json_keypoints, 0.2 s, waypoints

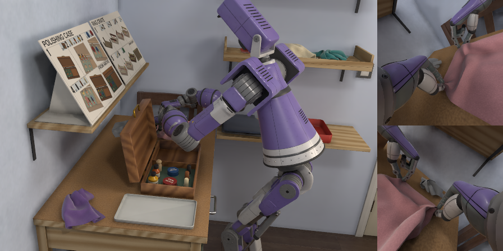R 660 -155 32, 31 32 -90, 63 64 44, 0, tips 15 38 124, 16 57 125, 7 44 68, -10 41 61. L 599 0 20, 24 -9 -97, -91 32 -26, 0, tips 15 -41 123, 19 -54 124, 6 -45 63, -10 -43 56. Base. Camera -390 1459 826, 44 -81 -39, -87 -50 5
{"right": {"points": [623.6, -192.7, 139.5, 654.0, -161.0, 27.4, 666.6, -148.2, 36.2], "thumb": [15.1, 37.8, 123.5], "index": [16.5, 56.6, 124.9], "middle": [6.7, 43.7, 67.5], "ring": [-10.1, 41.5, 60.9]}, "left": {"points": [570.0, 10.8, 135.7, 589.7, 3.4, 17.1, 608.0, -3.0, 22.2], "thumb": [14.8, -40.7, 122.8], "index": [19.2, -53.8, 124.3], "middle": [6.4, -44.8, 62.9], "ring": [-10.0, -42.8, 55.8]}, "base": [0.0, 0.0, 0.000]}

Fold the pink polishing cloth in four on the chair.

{"right": {"points": [622.4, -194.6, 141.5, 649.6, -166.1, 27.1, 668.6, -146.8, 40.5], "thumb": [15.1, 26.9, 124.5], "index": [14.5, 66.6, 125.9], "middle": [6.7, 43.5, 70.5], "ring": [-10.2, 40.8, 65.0]}, "left": {"thumb": [17.5, -55.4, 117.0], "index": [19.6, -38.1, 117.1], "middle": [6.3, -44.0, 63.5], "ring": [-9.9, -41.9, 56.4]}, "base": [-0.1, -0.1, 0.000]}
